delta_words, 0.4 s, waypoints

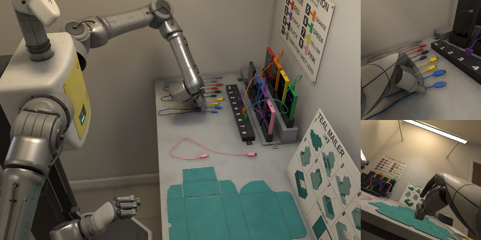R -175 927 662, 81 44 38, 47 -88 2, 9, tips 17 33 122, 18 68 124, 7 47 81, -11 44 71. L 75 1025 1275, 44 90 -4, -8 0 -100, 0, tips 19 -46 119, 20 -55 119, 7 -46 74, -11 -44 66. Base. Camera 1025, -3 65 76, 100 4 0

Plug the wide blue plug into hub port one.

R right 0t500500500i500500500m500500500r500500500 L right 13 up 8 near 1 tipaway 0t503474486i505524483m500500495r500499495 B500500500
